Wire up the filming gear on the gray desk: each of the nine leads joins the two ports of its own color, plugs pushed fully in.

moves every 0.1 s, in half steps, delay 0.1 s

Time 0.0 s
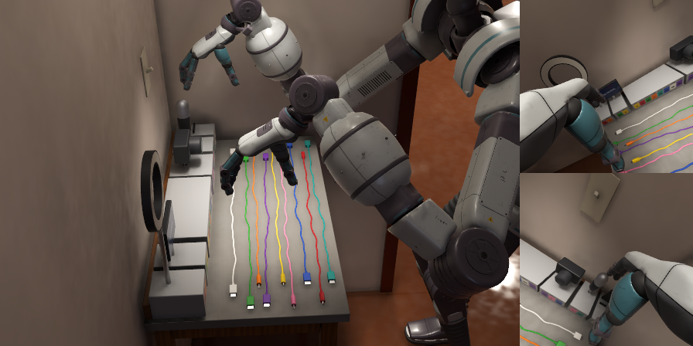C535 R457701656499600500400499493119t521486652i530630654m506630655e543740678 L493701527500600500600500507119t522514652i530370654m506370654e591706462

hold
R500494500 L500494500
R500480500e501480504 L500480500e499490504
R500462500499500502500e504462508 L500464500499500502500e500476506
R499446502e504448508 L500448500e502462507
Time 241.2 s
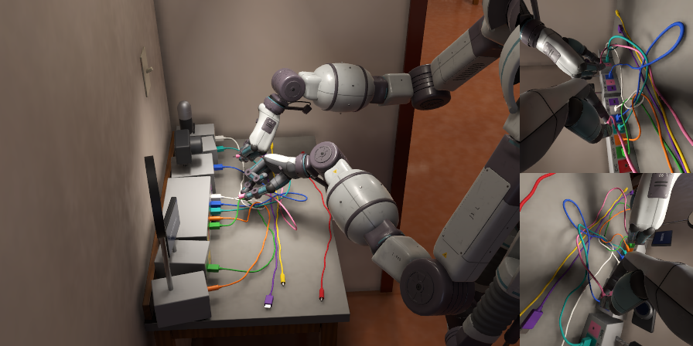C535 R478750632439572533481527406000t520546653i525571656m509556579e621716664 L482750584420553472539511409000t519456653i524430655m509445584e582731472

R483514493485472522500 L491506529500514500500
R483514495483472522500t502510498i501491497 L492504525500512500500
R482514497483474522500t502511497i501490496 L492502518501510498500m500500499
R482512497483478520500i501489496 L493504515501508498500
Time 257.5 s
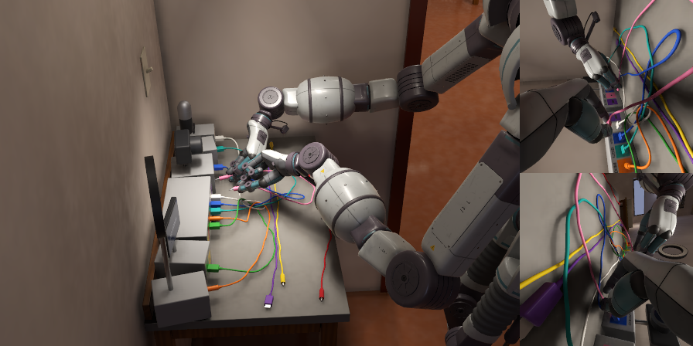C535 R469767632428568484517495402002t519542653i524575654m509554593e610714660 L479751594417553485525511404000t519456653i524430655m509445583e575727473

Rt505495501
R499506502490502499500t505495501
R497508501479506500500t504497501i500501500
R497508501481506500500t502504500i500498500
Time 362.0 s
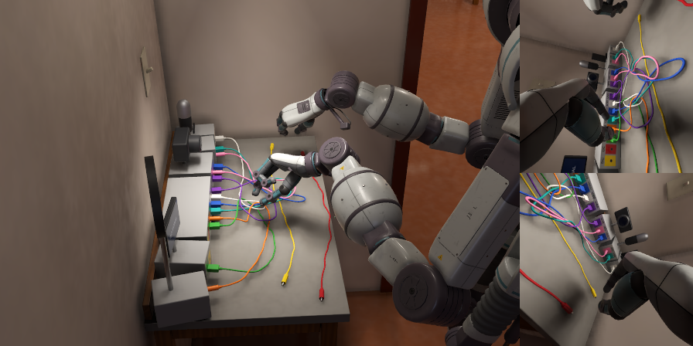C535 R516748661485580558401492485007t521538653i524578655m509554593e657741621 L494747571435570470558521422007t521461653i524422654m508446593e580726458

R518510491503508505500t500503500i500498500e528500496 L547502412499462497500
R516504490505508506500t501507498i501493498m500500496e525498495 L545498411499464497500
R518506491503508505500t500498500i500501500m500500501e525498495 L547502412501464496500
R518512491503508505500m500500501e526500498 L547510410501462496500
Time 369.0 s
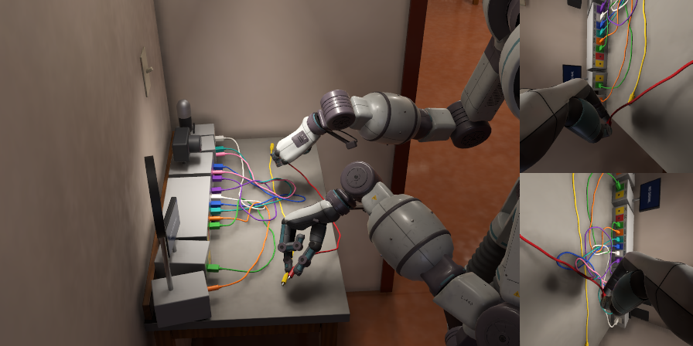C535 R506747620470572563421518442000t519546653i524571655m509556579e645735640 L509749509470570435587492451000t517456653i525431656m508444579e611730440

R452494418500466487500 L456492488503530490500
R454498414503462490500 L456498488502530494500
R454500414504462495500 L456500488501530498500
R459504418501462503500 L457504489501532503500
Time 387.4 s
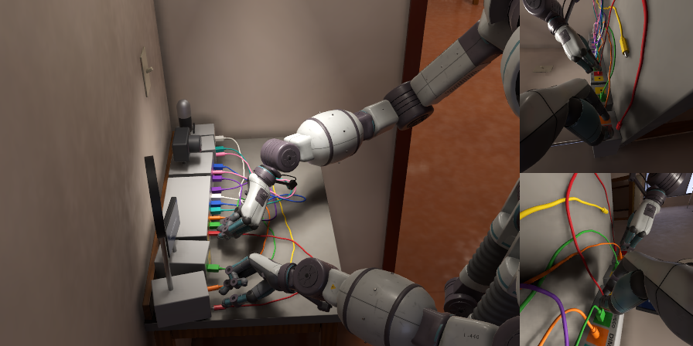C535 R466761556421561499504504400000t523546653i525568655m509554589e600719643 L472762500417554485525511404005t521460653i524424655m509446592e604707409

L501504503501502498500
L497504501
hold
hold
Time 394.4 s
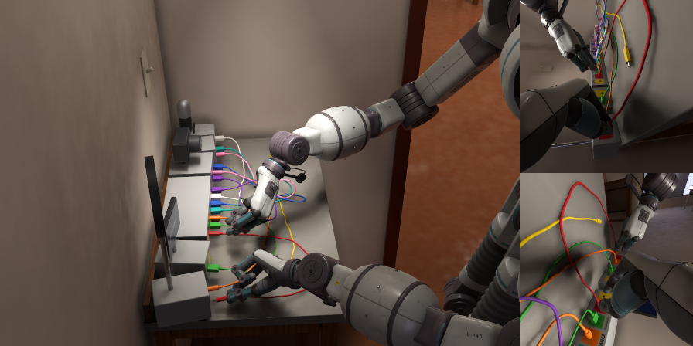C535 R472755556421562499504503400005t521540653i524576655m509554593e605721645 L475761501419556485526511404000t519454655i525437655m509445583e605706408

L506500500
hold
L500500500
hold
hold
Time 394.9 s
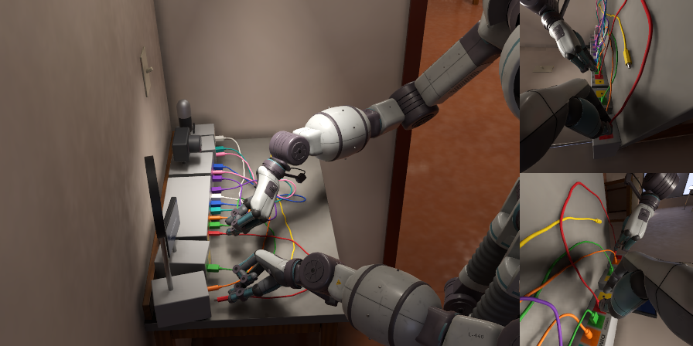C535 R472755556421562499504503400005t521540653i524576655m509554593e605721645 L475761501419556485526511404000t519454655i525437655m509445583e606706408

R501494496499500496500 L504498501
R504484489500500487500t500499500 L508494500
R507472479501500475500 L513490500499502502500
R509462471502502467500 L516488501499504502500
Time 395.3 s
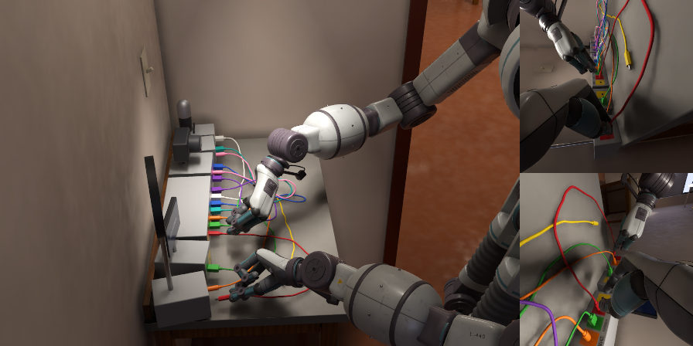C535 R473753555425566499504503400005t521540653i524576655m509554593e604720645 L477760501419556485526511404000t519454655i525437655m509445583e606706408

R509458463502502461500 L518486502499504502500
R507460458501500458500i499501500 L521486500499504504500
R505464451500498460500 L523486501499504504500
R505468445500498460500i500501500 L524484503498506506500
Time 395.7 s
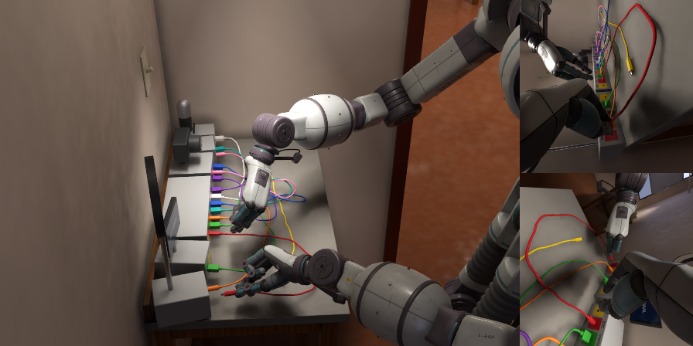C535 R476745546449586500505502400006t521540653i523577655m509554593e588713638 L481756501417554487522511403000t519454655i525437655m509445583e610704405

R502470440498496460500 L524482503498506506500
R501472437498496460500t500499500 L524482503500506506500
R501478435499496462500 L522486503501506504500
R503484430500496466500 L520488504499504504500
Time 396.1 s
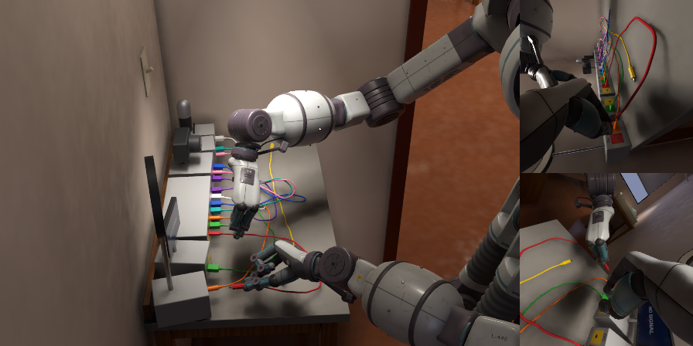C535 R477740534472596498508500400006t521539653i524577655m509554593e577708629 L486753502414551490518511402000t519454655i525437655m509445583e613703403

R504496422502498473500 L514490502499502504500
R506508414502500480500 L510494501
R505512409501500484500 L509496499
R505514409501498484500e465472430 L509496499
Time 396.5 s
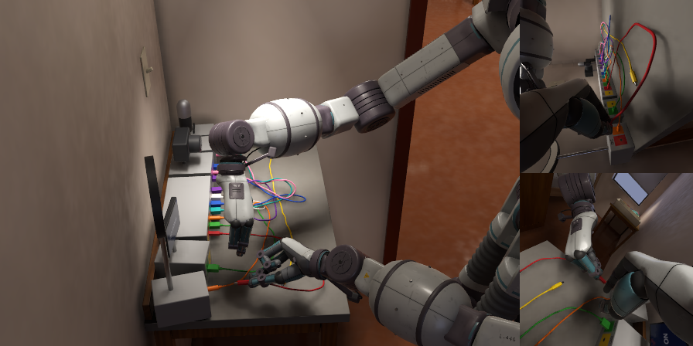C535 R479740517491600498509499400007t521539653i524577655m509554593e566703613 L489751503413549491516511402000t519454655i525437655m509445583e616702402

R506512422502498488500e462458454 L506496500
R503508442500500492500e469460473 L504498501
R501504469499500496500e481474486 L502498501
R501504490
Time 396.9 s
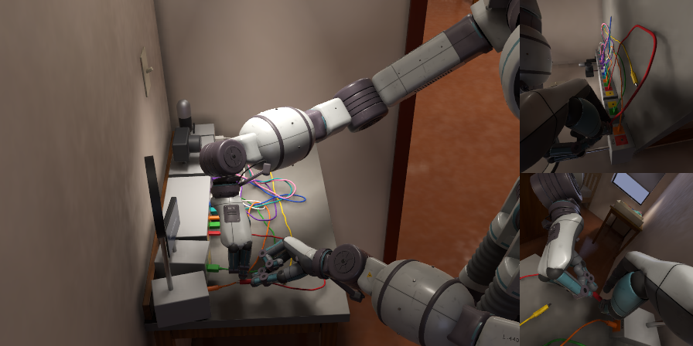C535 R480742502500600500510500401007t521539653i524577655m509554593e559695601 L490750503413549491516511402000t519454655i525437655m509445583e617702402

hold
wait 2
L500500500
hold
R502502501
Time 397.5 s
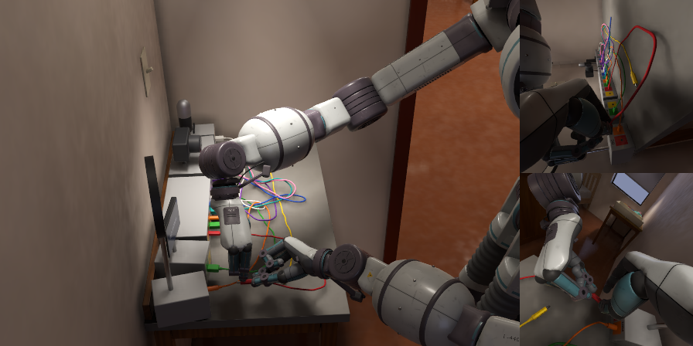C535 R481743502500600499510499401007t521539653i524577655m509554593e558694601 L490750503413549491516511402000t519454655i525437655m509445583e617702402

hold
hold
hold
R500508500498516499500e504506522
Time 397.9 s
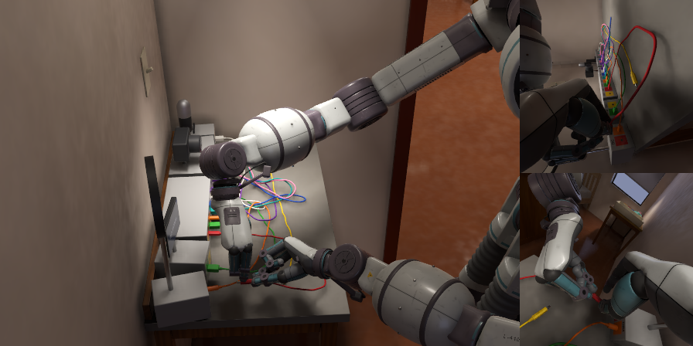C535 R481743502500600499510499401007t521539653i524577655m509554593e558694601 L490750503413549491516511402000t519454655i525437655m509445583e617702402

R502516501494530498500e511512543
R505526504494534500500e522524543
R505526504493530502500e528528530
R504528501496518501500e520524515
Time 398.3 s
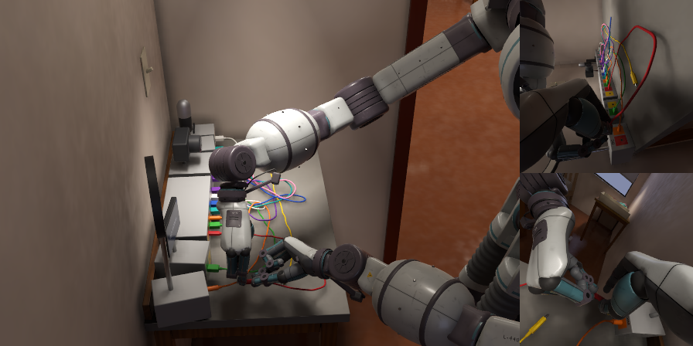C535 R481747502500600496490496401007t521539653i524577655m509554593e560697607 L490750503413549491516511402000t519454655i525437655m509445583e617702401

R502524501e511514504
R501516498
R498506499
hold
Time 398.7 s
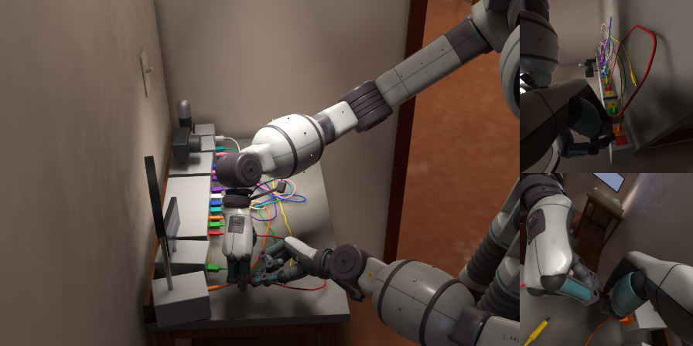C535 R481751502499600495485495401007t521539653i524577655m509554593e563700609 L490750503413549491516511402000t519454655i525437655m509445583e617702401

hold
hold
Rt500503500i500497500
Rt500505500i500495500
hold
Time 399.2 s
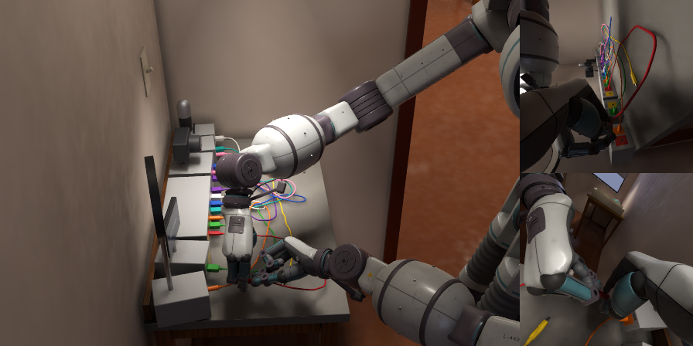C535 R482751502499600495485495401005t521540653i524576655m509554593e564700609 L490750503413549491516511402000t519454655i525437655m509445583e617702402

Rt500504500i501495500
Rt500504500
Rt500501499i500497499
Rt501505498i501494498m500500498
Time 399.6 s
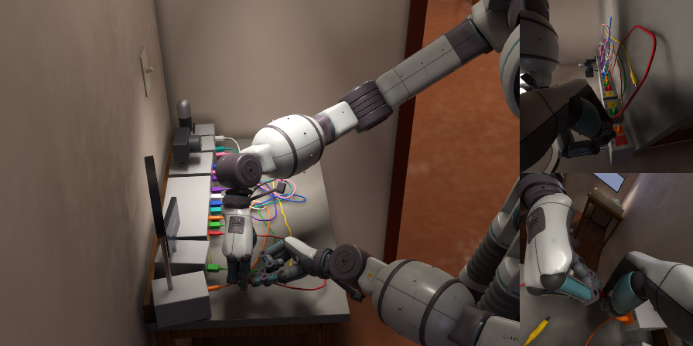C535 R482751502499600495485495401000t521543654i524573656m509554593e564700609 L490750503413549491516511402000t519454655i525437655m509445583e617702402

Rt501508497i501491497m500499496
hold
Rt501508498m500500496
Rm500500496
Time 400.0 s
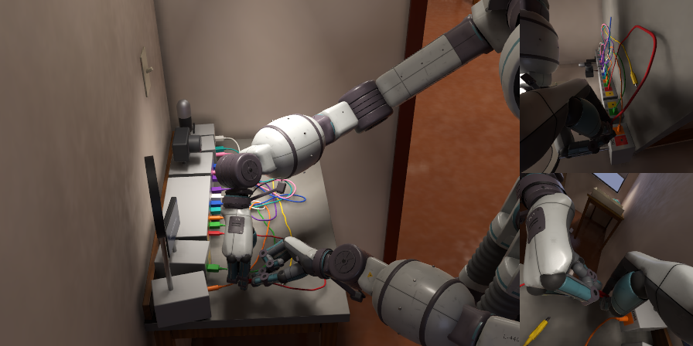C535 R482751502499600495485495401000t521544653i524572655m509554589e564700609 L490750503413549491516511402000t519454655i525437655m509445583e617702402

Rm500500496
Ri502491497m500500496
Lt503490497i501505498m500501501
Rm500500496 Lt503496498i500498500m500501504
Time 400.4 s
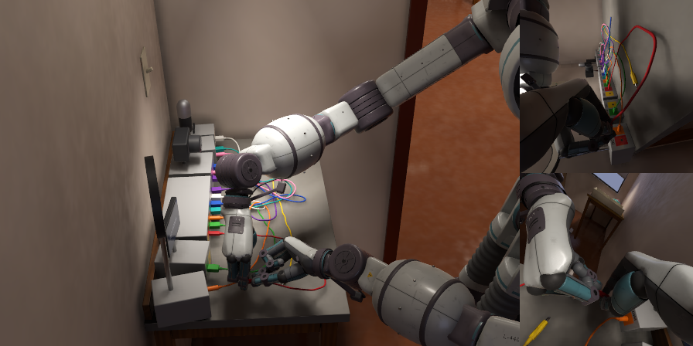C535 R482751502499600495485495401000t521544653i524571655m509554584e564700609 L490750503413549491516511402000t519454655i525437655m509445583e617702402

Lt503502498i499491500m500500507
Lt503504499i498485502m500500508
Rm500501498 Lt502505499i499488499
Lt500503500i499495500
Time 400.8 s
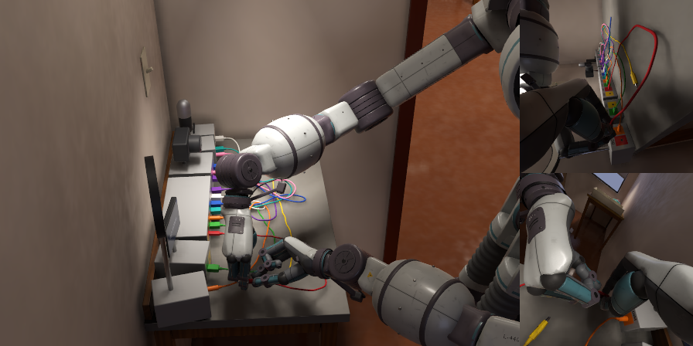C535 R482751502499600495485495401000t522544653i525571655m509554581e564700609 L490750503413549491516511402000t521456653i524430655m509446590e617702402

hold
Li500501500
L500500500499506496500
L500502500500518487500
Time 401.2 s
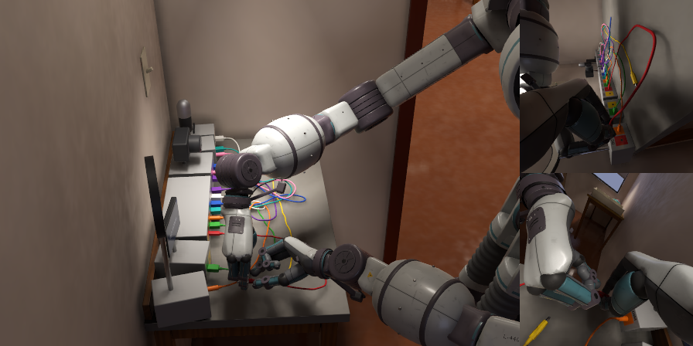C535 R482751502499600495485495401000t521544653i525571655m509555579e564700609 L490750503413549491516511402003t521459653i524425655m509446593e617702402

L499504496499524483500
L497506491497524482500
L499506491497522484500
L500502494497514489500e450436480
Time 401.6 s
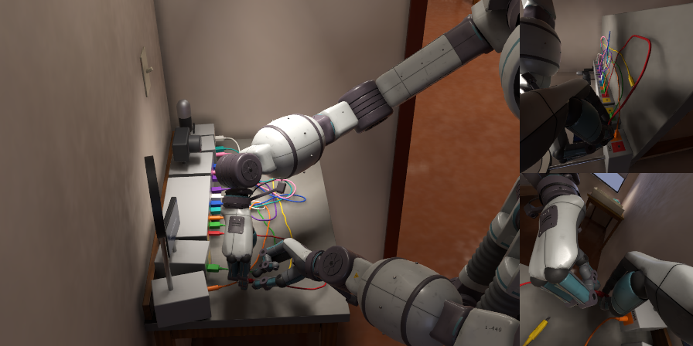C535 R481751502499600495485495401000t521544653i525571655m509555579e564700609 L490751503418557502503508400003t521459653i524425655m509446593e602684393

hold
hold
hold
hold
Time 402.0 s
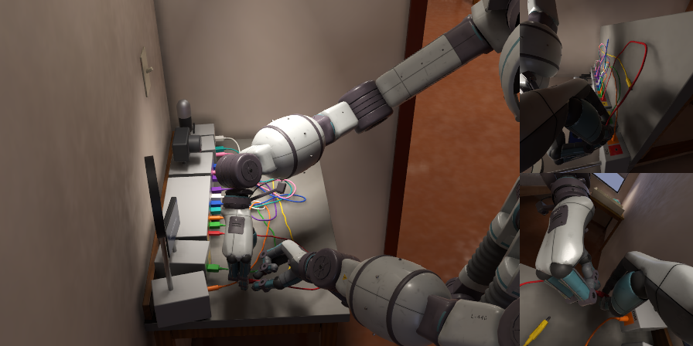C535 R482751502499600495485495401000t521544653i525571655m509555579e564700609 L490752502421561506497507400003t521459653i524425655m509446593e596677390

hold
L498500499
hold
hold
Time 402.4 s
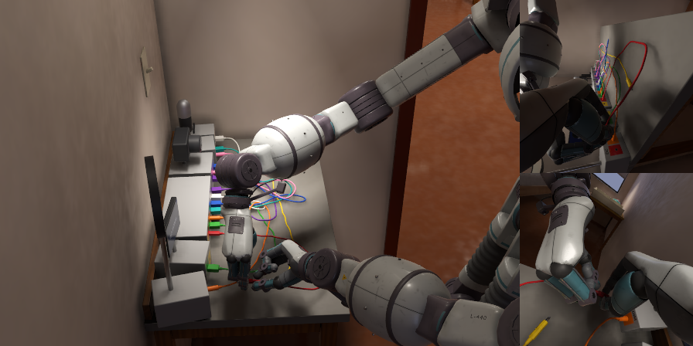C535 R482751502499600495485495401000t521544653i525571655m509555579e564700609 L490752502421561506497507400003t521459653i524425655m509446593e596676390

hold
Lt500497500i500503500
Lt500495500i500505500
Rt502509498m500501499 Lt500495500
Lt500495500i501505500
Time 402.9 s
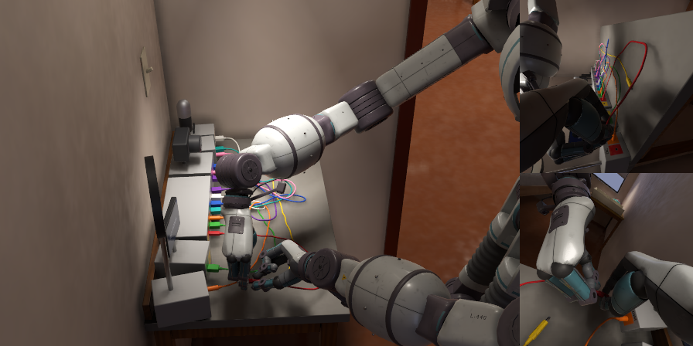C535 R482751502499600495485495401000t521544653i525571655m509555579e564700609 L490752502421561506497507400000t521456653i524427655m509446593e596676390

Lt500495500i501505500
Lt500501500i501505500
Lt500495499i500504499
Lt500490497i501508497m500500497
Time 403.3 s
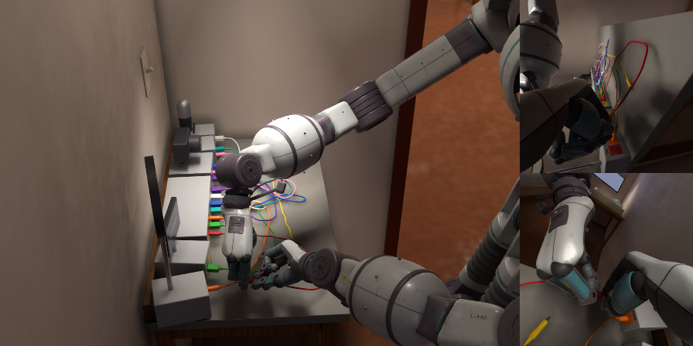C535 R482751502499600495485495401000t521544653i525571655m509556578e564700609 L490752502421561506497507400000t522454654i525431656m509446593e596676390

Lt501486496i502511496m500501496
Lm500501496
Lm500500496
Lm500500496
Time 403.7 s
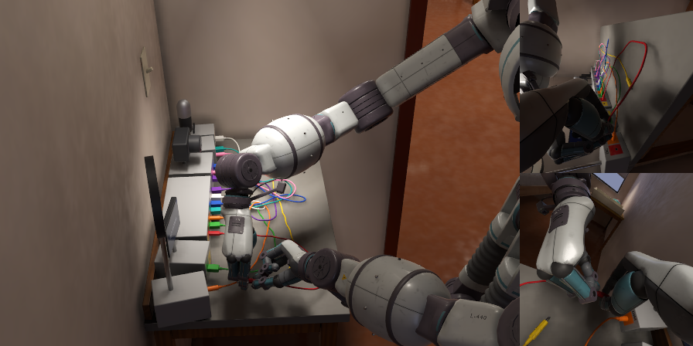C535 R482751502499600495485495401000t521544653i525571655m509556578e564700609 L490752502421561506497507400000t522453654i525432655m509447589e596676390

Lm500500496
hold
Lm500500496
Rt502505499i500496499
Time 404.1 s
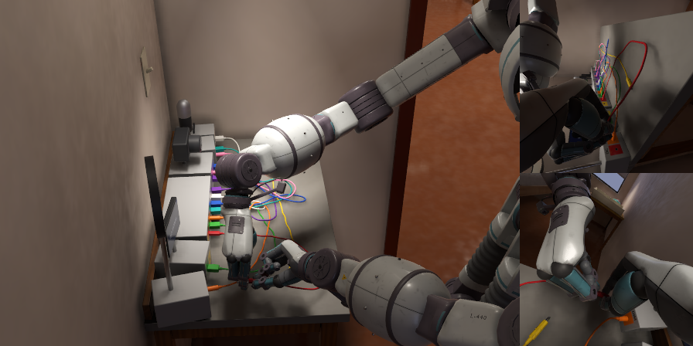C535 R482751502499600495485495401000t521544653i525571655m509556578e564700609 L490752502421561506497507400000t522453654i525432655m509446584e596676390

Rt500501500i500499500 Lm500500497
Rt500499500i500501500 Lm500499497
hold
Rt500499500i500501500
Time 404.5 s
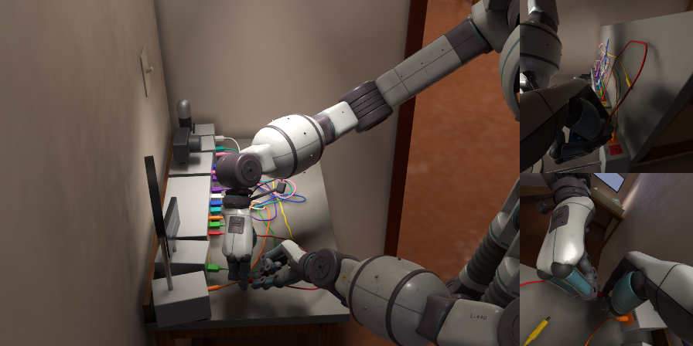C535 R482751502499600495485495401001t521543654i525572655m509556578e564700609 L490752502421561506497507400000t522453654i525432655m509446580e596676390

Ri500501500
Rt501498500i500503500 Lm500499499
hold
hold
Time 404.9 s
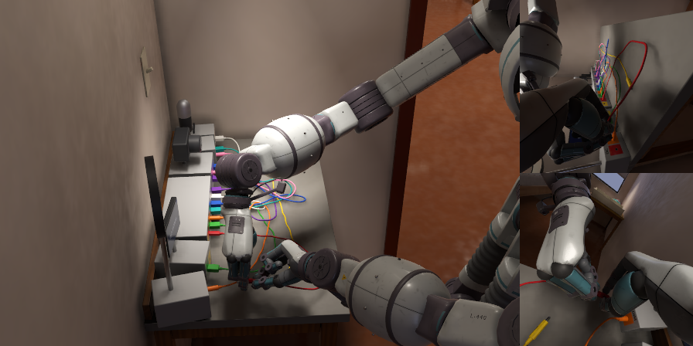C535 R482751502499600495485495401003t521541654i525574655m509556578e564700609 L490752502421561506497507400000t522453654i525432655m509445579e596676390

Rt500499500m500499503
R500498500t500499500i499501500m500498508
R498490499m500498509
R496478501500498500500t500498500i499502500m500498506
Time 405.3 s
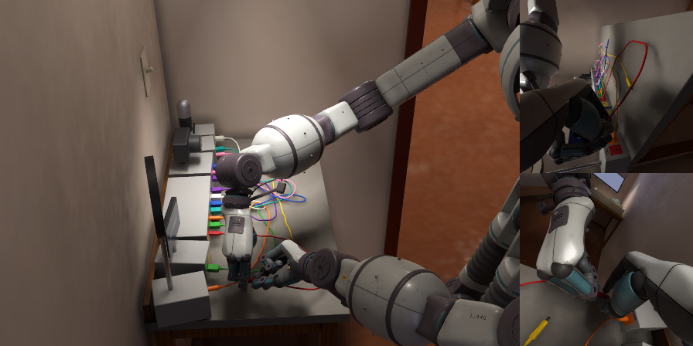C535 R482751502499600495485495401005t522540653i525576655m509555582e564700609 L490752502421561506497507400000t522453654i525432655m509444578e596676390

R494466500500492500500m500499504
R492460500500488500500m500500503
R490456499500486500500i500501500m500500503 L500500500
R492464500500488500500m500501503
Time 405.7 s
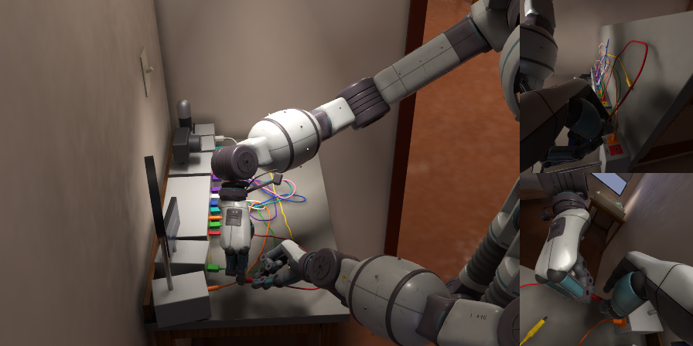C535 R480743502499600495491495401007t522538653i524578655m509553590e560696608 L490752502421561506497507400000t522453654i525432655m509444578e596676390

R494480498
R500496500m500501502
hold
R500498500
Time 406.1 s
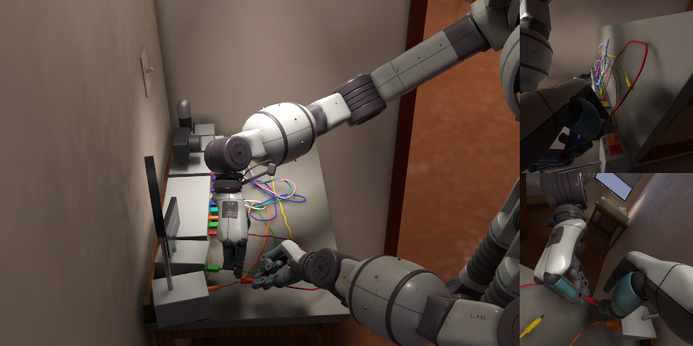C535 R479740502500600495496495400008t522538653i524578655m509554592e559694607 L490752502421561506497507400000t522453654i525432655m509444578e596676390

hold
R500500500
R507500513
R514502529501498504500
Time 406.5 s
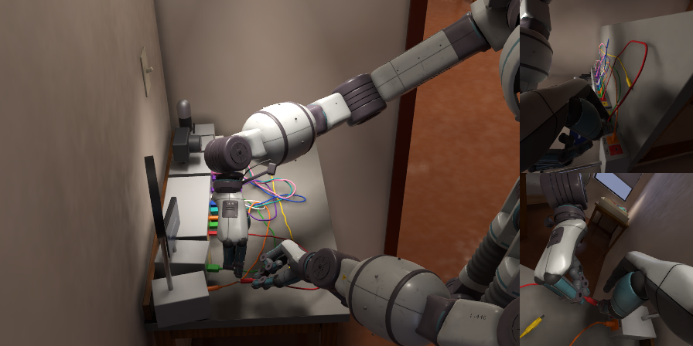C535 R479740502500600495495495400008t522538653i524578655m509554593e559694607 L490752502421561506497507400000t522453654i525432655m509444578e596676390

R521502555501498509500 L495504503501496503500
R527502574503498511500 L489508503501492504500
R521502586504498514500 L484516503501486504500
R508502588504496514500e529502582 L476520503502482507500
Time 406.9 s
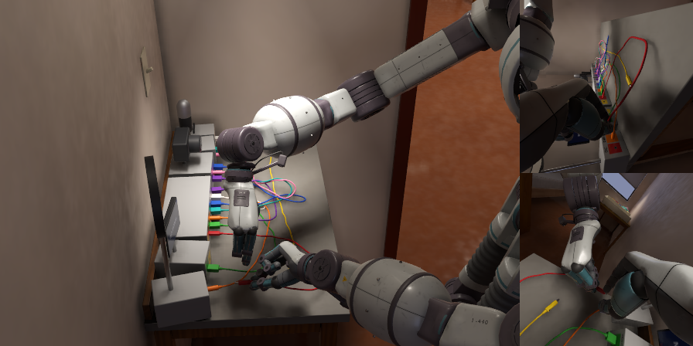C535 R484740517491600497497497400008t522538653i524578655m509554593e565698623 L488753502420559503502508400000t522453654i525432655m509444578e599683393

R495504589504496514500 L474526502501478509500
R486504584504498514500 L472526502501478509500
R485504567503498509500 L474522502501480509500
R489502547502498507500 L475518500501482509500
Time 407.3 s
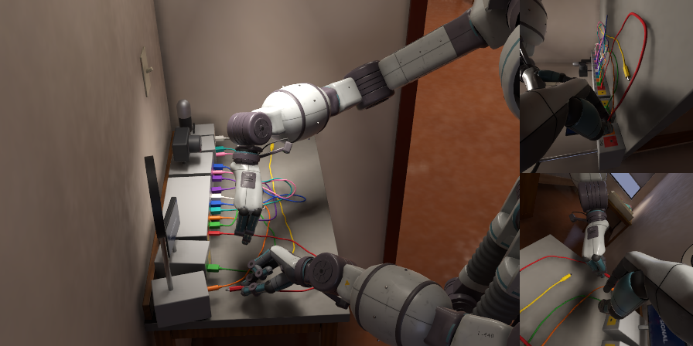C535 R482741534481598499500499400008t522538653i524578655m509554593e570698637 L482758502417555492516510402000t522453654i525432655m509444578e608701403

R493500523 L478514497500486506500
R498502508 L478512495499492504500
L477510495
L478512497
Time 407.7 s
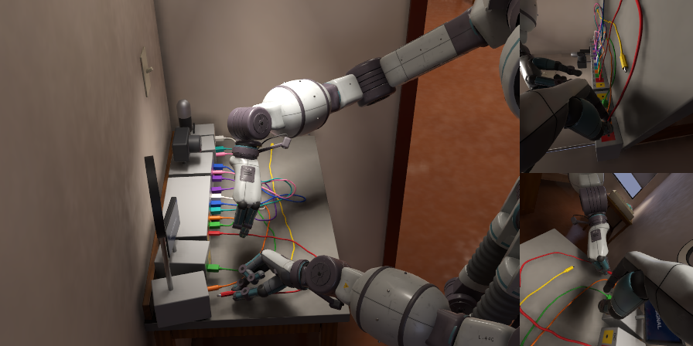C535 R481741537479598499500499400008t522538653i524578655m509554593e571697639 L477760501416552486522510403000t522453654i525432655m509444578e611708409

L486510498
L496504501
hold
hold
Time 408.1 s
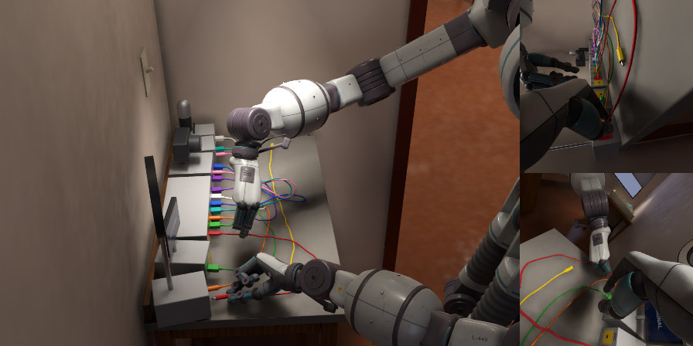C535 R481741537480598499500499400008t522538653i524578655m509554593e571697639 L475762501416552486522511403000t522453654i525432655m509444578e609709410

hold
hold
L494500498t501487496i502512496
L489500496i502513496
L489500496
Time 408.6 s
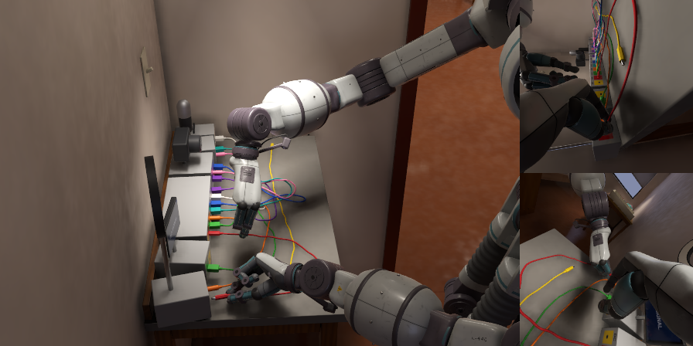C535 R481741537480598499500499400008t522538653i524578655m509554593e571697639 L474762501416552486522510403000t522452654i525432655m509444578e609709410

L490500497t501488496i501511496
L492500498t500491497i500508497
L492498498t500492498i500507498m500500501
Lt500491497i501509497
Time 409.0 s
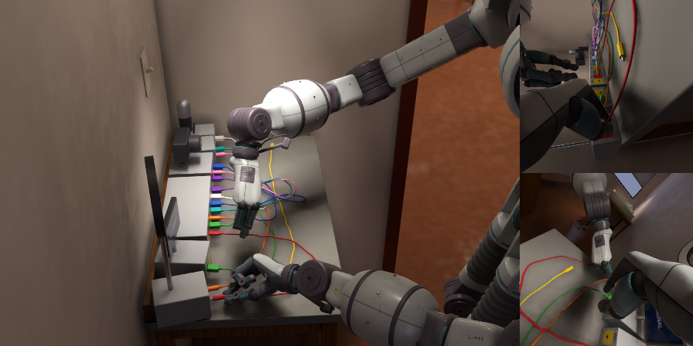C535 R481741537480598499500499400008t522538653i524578655m509554593e571698639 L473762500416552486522510403000t521453654i525432655m509444578e607709410

L494500500t501489497i502510497
Lt501488496i502511496
L494500498t501487496i502512496
Lt501483494i502516494
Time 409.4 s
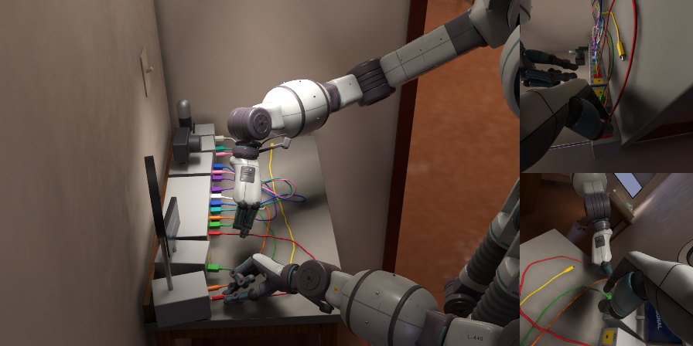C535 R481741537480598499500499400008t522538653i524578655m509554593e571697639 L473762500416552486522510403000t522453654i525433655m509444579e607708411

L492498498t502476491i504523490
L489498496t503475491i505524490
L487498496
L485498495t503475490
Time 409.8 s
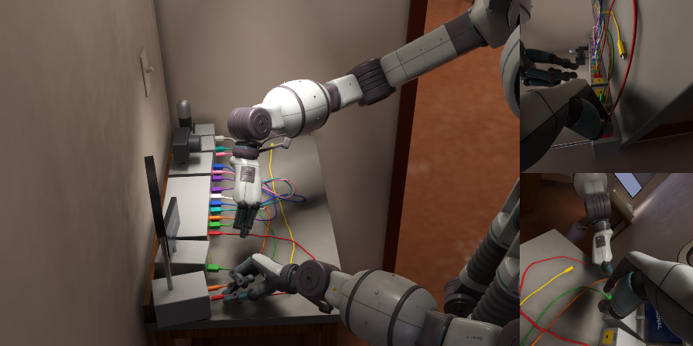C535 R481741537479598499500499400008t522538653i524578655m509554593e571697639 L472762500416552486522510403000t521452653i525433655m509444579e606708410

Li505524490
hold
hold
hold
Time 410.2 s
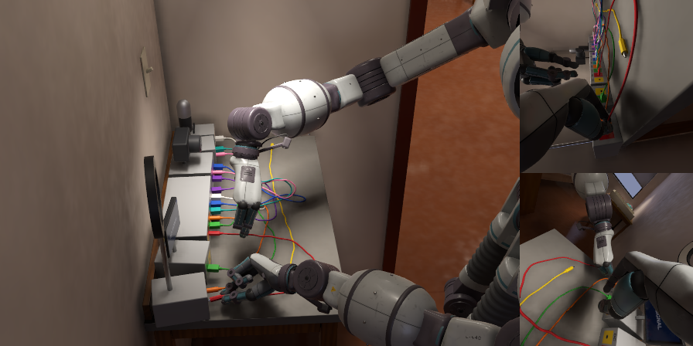C535 R481741537479598499500499400008t522538653i524578655m509554593e571697639 L471761500416552486522510403000t522452653i525433655m509444579e606708410

hold
hold
hold
hold
L495502496500504500500t503474490i505525489m500500499
